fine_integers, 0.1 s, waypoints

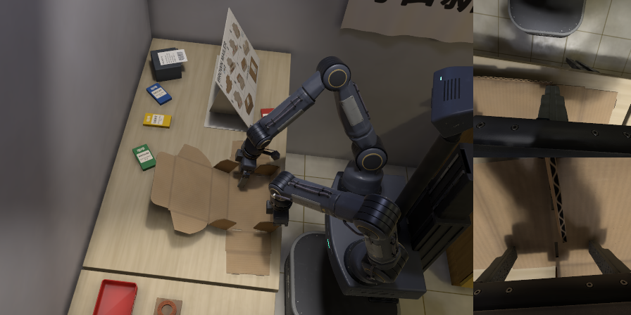R 501 -178 16, 21 0 -98, -2 100 0, 110. L 372 61 86, -7 0 -100, -1 100 0, 0. Base. Camera 558 813 1485, -2 -58 -81, -100 -4 6
50127,-17755,1634,-226,29322,27,10958,37247,6056,8638,137,-30764,35,0,0,0,0

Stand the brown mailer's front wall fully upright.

50047,-17746,301,-203,29295,-41,11000,41099,6083,7535,204,-30261,64,0,7,-17,-1
